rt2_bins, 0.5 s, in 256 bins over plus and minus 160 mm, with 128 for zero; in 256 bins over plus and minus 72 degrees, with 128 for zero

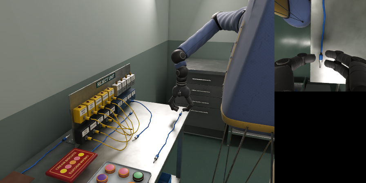R 435 -430 47, 0 -3 -100, 100 0 0, 24, tips 0 -24 158, 15 23 160, -15 23 160. Base. Camera 150 938 689, 37 -86 -35, -92 -39 -2

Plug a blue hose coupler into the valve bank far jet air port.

0 131 127 107 128 128 128 214 128 128 128 128 128 128 128 128 128 128 128 128
